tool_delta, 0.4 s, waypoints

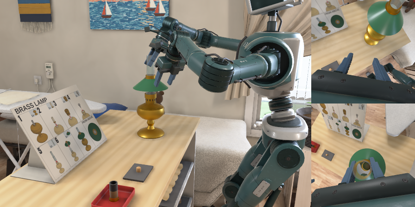R -34 207 1434, -50 85 -17, -33 0 94, 37. L 31 257 1224, -28 86 42, 83 0 55, 56. Base. Camera 566, 0 27 96, 100 0 0

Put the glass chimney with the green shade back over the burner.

R498500503500500500494 L500500500500499500500 B500500500
